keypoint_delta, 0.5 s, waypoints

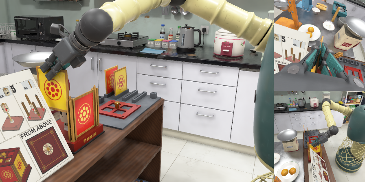R -265 212 829, -70 63 34, 44 0 90, 3. Base. Camera 468, 0 31 95, 100 -1 0

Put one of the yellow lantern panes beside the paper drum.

R501578500501499504497499496 B500500500
